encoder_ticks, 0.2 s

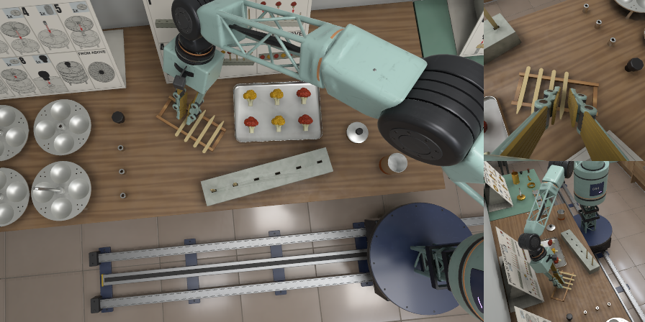R joints 41 72 45 27 67 74, 922 -592 868, 26 34 -90, 80 -61 0, 19. Torso joints 157. Base. Camera 789 -314 1807, -1 -13 -99, -99 10 0
2518,2864,2562,2360,2816,2894,19,157,0,0,2048

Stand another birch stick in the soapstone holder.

2518,2868,2569,2363,2803,2887,19,157,0,0,2048
